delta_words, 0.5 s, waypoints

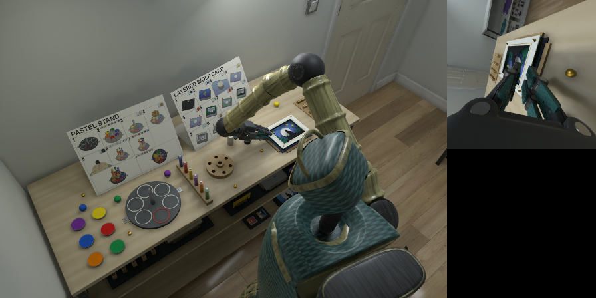R 203 1192 1120, 83 48 28, -40 87 -28, 14. Base. Camera 1257, 0 76 65, 100 0 0

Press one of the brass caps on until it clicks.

R left 4 up 15 near 16 tipnear 7 ccw 2 tipleft 17 open 14 B500500500
